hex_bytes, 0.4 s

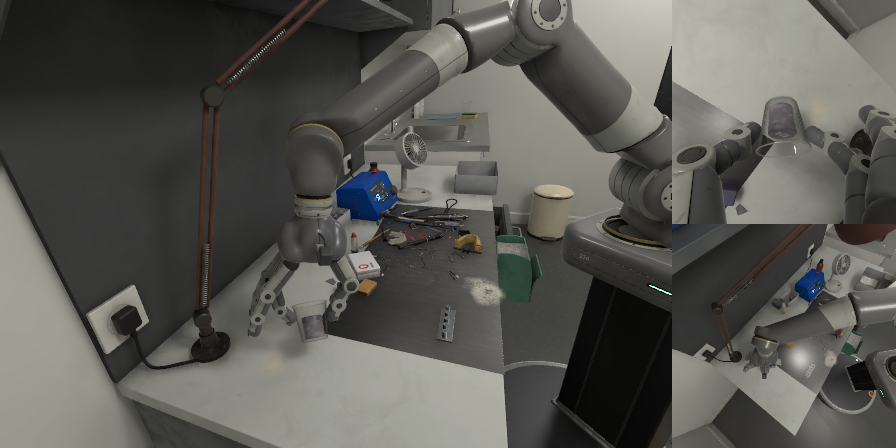R -73 375 462, -12 98 -16, -97 -15 -20, 51, tips 0 -39 175, 30 95 176, 0 35 177, -30 95 176. Camera 1285, -3 42 91, 100 8 0

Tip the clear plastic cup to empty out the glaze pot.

A9490595C7379EAACBC2F800800800800800800800800800800800800
